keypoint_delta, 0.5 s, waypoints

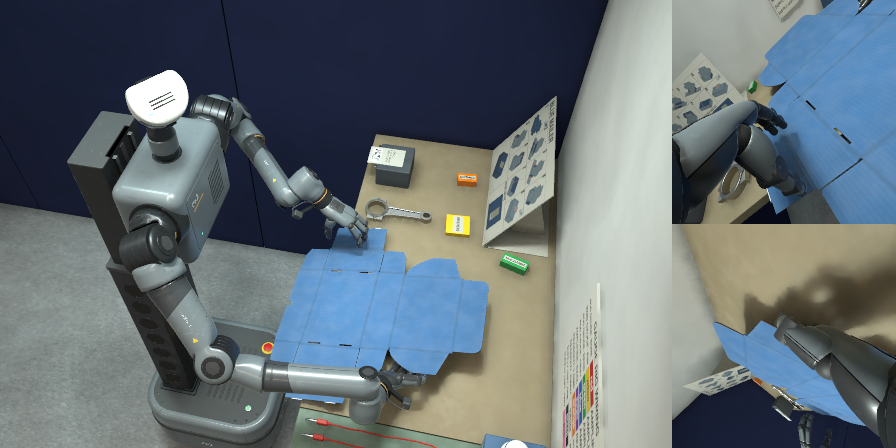R 158 1499 840, 44 -25 86, 25 96 15, 0, tips 58 90 67, 29 101 125, 6 107 125, -18 107 121. L -10 1547 1235, 8 100 -3, -94 9 33, 83, tips 16 3 124, 28 -96 125, 6 -97 125, -17 -97 121. Base. Camera 2406, -2 77 64, 100 2 0

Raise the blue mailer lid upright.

R500500500500497499502505501t500500500i500500500m500500500r500500500 L441514448530504506499490468t500500500i500500500m500500499r500500500 B500500500
